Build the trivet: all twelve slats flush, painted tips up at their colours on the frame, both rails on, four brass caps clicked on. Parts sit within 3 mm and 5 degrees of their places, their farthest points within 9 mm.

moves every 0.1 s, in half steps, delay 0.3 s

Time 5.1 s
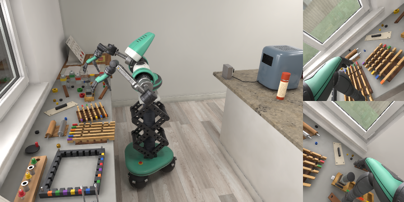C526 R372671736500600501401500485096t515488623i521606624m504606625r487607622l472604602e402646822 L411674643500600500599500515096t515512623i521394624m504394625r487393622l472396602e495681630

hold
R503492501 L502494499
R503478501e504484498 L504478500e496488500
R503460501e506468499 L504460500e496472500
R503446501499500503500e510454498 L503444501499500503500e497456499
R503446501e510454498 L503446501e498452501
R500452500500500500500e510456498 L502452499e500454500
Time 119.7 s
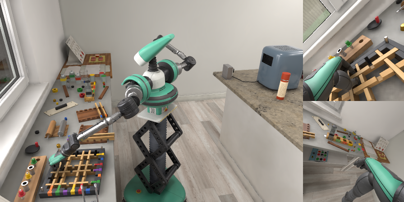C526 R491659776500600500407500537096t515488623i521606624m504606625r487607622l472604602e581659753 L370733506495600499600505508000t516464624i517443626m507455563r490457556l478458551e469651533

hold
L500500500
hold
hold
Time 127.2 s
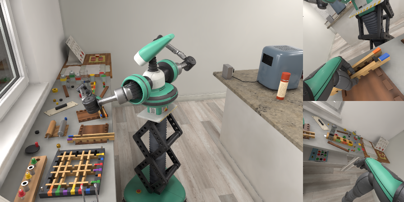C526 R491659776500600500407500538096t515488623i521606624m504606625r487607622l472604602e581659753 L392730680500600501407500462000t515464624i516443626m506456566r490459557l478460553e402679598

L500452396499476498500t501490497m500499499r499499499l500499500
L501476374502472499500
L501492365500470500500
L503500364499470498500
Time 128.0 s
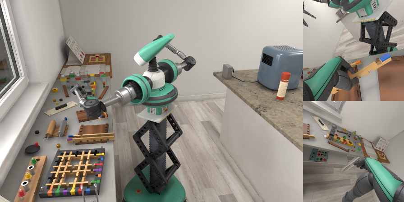C526 R491659776500600500407500537096t515488623i521606624m504606625r487607622l472604602e581659753 L392716643500600500422500438000t515464624i517443626m506455563r489457556l478458551e413668563

L502498367499470498500e595442442
L499500366499470498500
L500500368500470500500
L502500367497468499500
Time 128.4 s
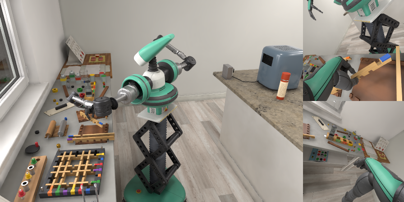C526 R491659776500600500407500537096t515488623i521606624m504606625r487607622l472604602e581659753 L392716615500600500438500421000t515464624i517443626m506455563r489457556l478458551e432655544

L500498368497468499500
L500498368500470500500
L500500368500470500500
L502500367500470500500
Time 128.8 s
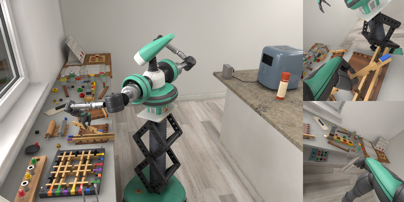C526 R491659776500600500407500537096t515488623i521606624m504606625r487607622l472604602e581658752 L392716587500600500458500409000t515464624i517443626m506455563r489457556l478458551e450645536

L502500367497470499500
L502498367497470499500
L500500368500470500500
L501500369500468500500
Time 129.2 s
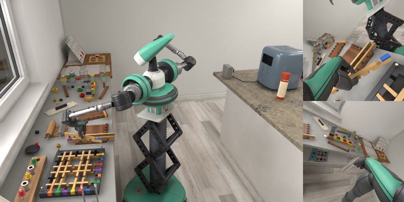C526 R491659776500600500407500537096t515488623i521606624m504606625r487607622l472604602e581658752 L392716555500600501481501402000t515464624i517443626m506455563r489457556l478458551e462641535

L502516391497474499500
L500540429497484499500e483534497
L497544466498492501500
L498526490
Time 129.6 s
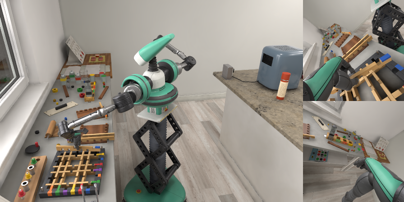C526 R491659776500600500407500537096t515488623i521606624m504606625r487607622l472604602e581659752 L392716531500600501501501400000t515464624i517443626m506455563r489457556l478458551e463643534

hold
hold
hold
hold
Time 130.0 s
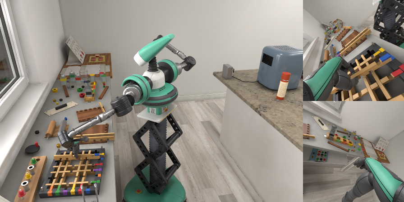C526 R491658776500600500407500538096t515488623i521606624m504606625r487607622l472604602e581659753 L392723524500600500507500400000t515464624i517443626m506455563r489457556l478458551e460648534

L500506500502496499500
L501512502506494499500e504516498
L499512503507494501500e505520497
L501512502505496502500e505518497
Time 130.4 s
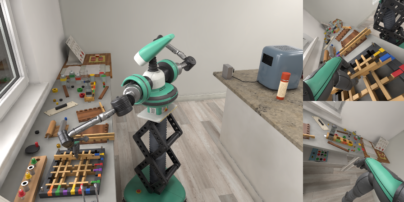C526 R491659776500600500407500537096t515488623i521606624m504606625r487607622l472604602e581659753 L392723524500600500507500400000t515464624i517443626m506455563r489457556l478458551e460648534

L500510500
L500510500
L498508501t502491497
L500508500
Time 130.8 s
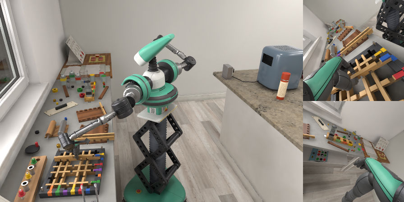C526 R491659776500600500407500537096t515488623i521606624m504606625r487607622l472604602e581659753 L392726525499600504510504401000t515464624i517443626m506455563r489457556l478458551e461651533

hold
hold
hold
L501502502
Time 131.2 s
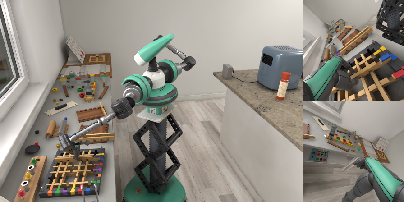C526 R491659776500600500407500538096t515488623i521606624m504606625r487607622l472604602e581659753 L392727525499600504510504401000t516464624i517443626m506455563r489457556l478458551e460652533

L501506502
L500510500
L500510500
L500512500
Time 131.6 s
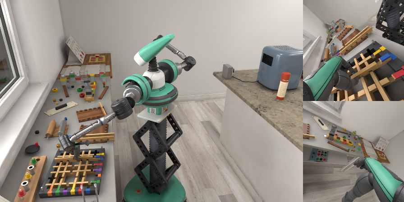C526 R491659776500600500407500537096t515488623i521606624m504606625r487607622l472604602e581659753 L392728525499600504510504401000t516464624i517443626m506455563r489457556l478458551e460652533

L500512500
L498510501
L500510500
L500512500
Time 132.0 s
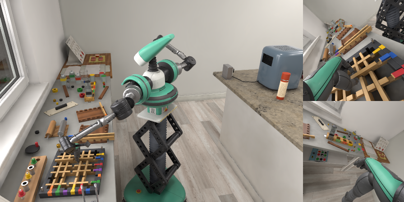C526 R491659776500600500407500537096t515488623i521606624m504606625r487607622l472604602e581659753 L392730525499600504510504401000t516464624i517443626m506455563r489457556l478458551e460653533

L500512500
Le502510499
hold
hold
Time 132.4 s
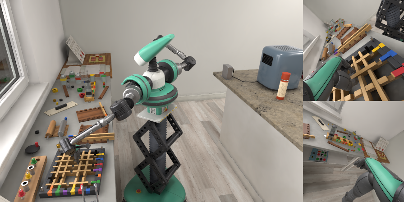C526 R491659776500600500407500538096t515488623i521606624m504606625r487607622l472604602e581659753 L392733525499600504510504401000t516464624i517443626m506455563r489457556l478458551e459654533

hold
Lt501494499i500506498
Lt500499500i500501500
L500498500t500501500i500499500
Lt500501500i500498500
L500488500t500502500i500498500
L500474500t500502500i500498500
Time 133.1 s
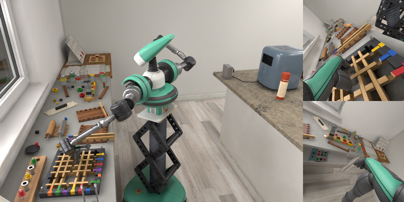C526 R491659776500600500407500538096t515488623i521606624m504606625r487607622l472604602e581659753 L392733525499600504510504401001t515465625i516443626m506455563r489457556l478458551e459655533

L502456504497500499500t500504500i499495500m500501503r500501502l500501502
L501444515495500498500t500503500m500500504r500501504l500501503
L504448551495500498500m500502505r501503505l501502505
L507460590i500500499m500501507r500501506l501501503
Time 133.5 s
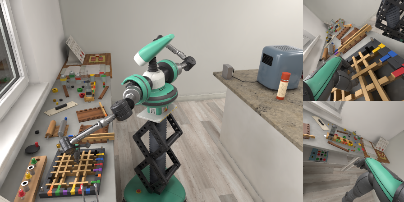C526 R491659776500600500407500538096t515488623i521606624m504606625r487607622l472604602e581659753 L392731525499600504510504401005t515467625i516440626m506455563r489457556l478458551e460654533

L509478613497500499500m500500505r500500504
L509492622m500499504r500499503l500500502
L509500622m500500502r500500502
L510500621m500500502r500500502
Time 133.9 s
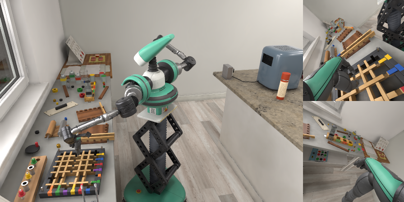C526 R491659776500600500407500538096t515488623i521606624m504606625r487607622l472604602e581659753 L393721535500600500510500401008t515470625i515436626m506457569r490460561l478460556e468649533

L510500619l500500501
L510500619503502501500r500500501
L510500619l501500501
L509504613
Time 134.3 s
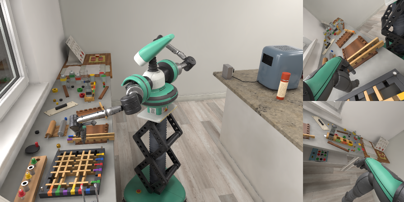C526 R491659776500600500407500538096t515488623i521606624m504606625r487607622l472604602e581659753 L395720560500600499510499401008t515470625i516437625m506457573r490460565l478460558e473645533

L506522583l501501501
L502536547
L501528517
hold
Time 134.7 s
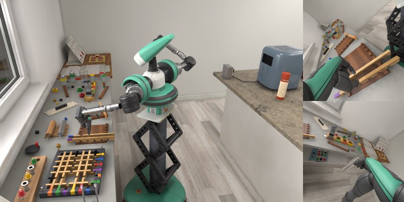C526 R491659776500600500407500538096t515488623i521606624m504606625r487607622l472604602e581659753 L398720585500600500509500400009t515470625i516437625m506457574r490460566l479460559e470644534

L502502499
L500500500
L500500500
L499510498
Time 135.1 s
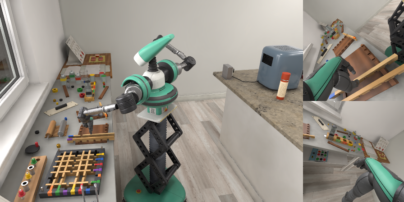C526 R491659776500600500407500537096t515488623i521606624m504606625r487607622l472604602e581659753 L398725591500600500509500400009t515470625i516437625m506457574r490460566l479461559e467644534

L498522496
L498526496
L500522496
L501520497
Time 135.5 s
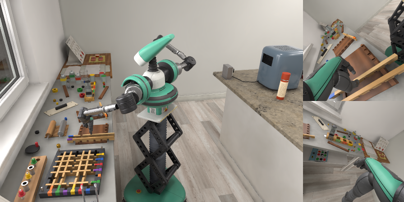C526 R491659776500600500407500538096t515488623i521606624m504606625r487607622l472604602e581659753 L398726591500600500509500400009t515470625i516437625m506457574r490460566l479461559e467645534

L500518500
L499512503
L500504500
hold
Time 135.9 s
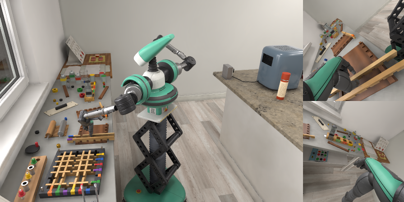C526 R491659776500600500407500538096t515488623i521606624m504606625r487607622l472604602e581659753 L398731590500600500509500400009t515470625i516437625m506457574r490460566l479461559e465646534

hold
Lt500496500i500502500
Lt500494500i500504501
Li500504500
Lt500494500i500506500
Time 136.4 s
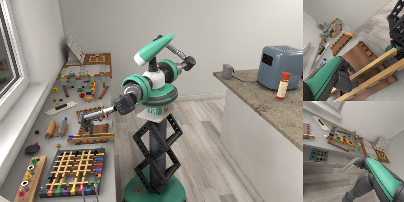C526 R491659776500600500407500538096t515488623i521606624m504606625r487607622l472604602e581659753 L398733590500600500509500400009t515470625i516437625m506457574r490460566l479461559e464646534

Lt500495500i501506500
Lt500497499i500503499
Lt500493497i501507497m500500499r500500498l500500499
Lt501490496i502509496m500500497r500500497l500500497
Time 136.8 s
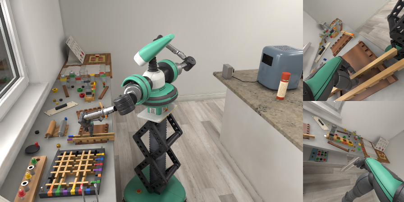C526 R491659776500600500407500538096t515488623i521606624m504606625r487607622l472604602e581659753 L398733590500600500509500400001t515465625i516440626m506457574r490460566l479461559e464646534

Ll501500497
Lt501490497i502510497m500500497r500500497
Lm500500497r500500497l501499498
Lm500500497l500500498
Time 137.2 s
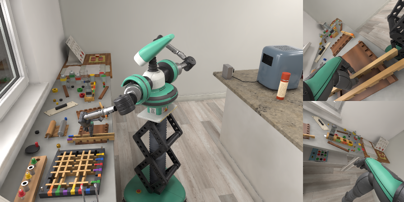C526 R491659776500600500407500538096t515488623i521606624m504606625r487607622l472604602e581659753 L398733590500600500509500400000t515464624i516442625m506457573r490460564l479461558e464646534

L500498500m500500497r500500497l500500498
L500486500m500500497l500500498
L500472500
L500456500m500500497r500499498l500499498
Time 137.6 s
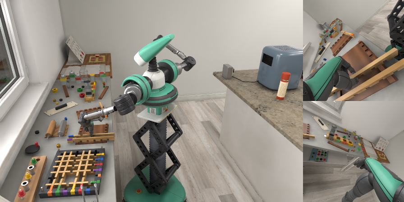C526 R491659776500600500407500538096t515488623i521606624m504606625r487607622l472604602e581659753 L398733590500600500509500400000t515463624i517442626m506456569r490460561l479460555e464646534

L495446498500498500500
L469440486500480500500
L440442471500458500500m500499498r500499499l500499499
L418460461500444500500
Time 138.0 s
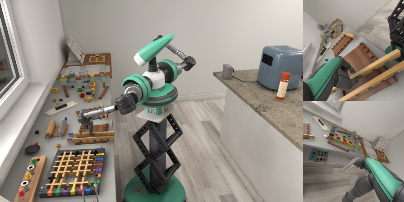C526 R491659776500600500407500538096t515488623i521606624m504606625r487607622l472604602e581659753 L398728590500600500509500400000t515463624i517442626m507456565r490460559l479460553e466645534

L412482458500440500500
L418496461500444500500t502490497r499499499
L433498470498454501500
L461498483498472501500
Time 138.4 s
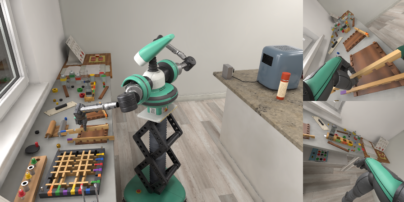C526 R491659776500600500407500537096t515488623i521606624m504606625r487607622l472604602e581659753 L387716585500600500534500406000t515463624i517442626m507455563r490458557l478459551e467642534

L486500493
hold
hold
hold
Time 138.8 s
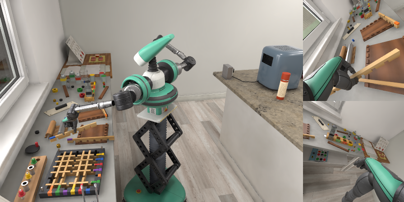C526 R491659776500600500407500538096t515488623i521606624m504606625r487607622l472604602e581659753 L373716579501600500562500422000t515463624i517442626m507455562r490458556l478459551e462641535

hold
B498500504
B491499516
B481497533
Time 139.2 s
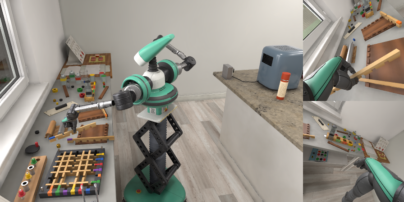C526 R491659776500600500407500538096t515488623i521606624m504606625r487607622l472604602e581659753 L373716579500600500563500422000t515463624i517442626m507455562r490458556l478459551e462640535

B472494549
B466493561
B462492567
B462492568
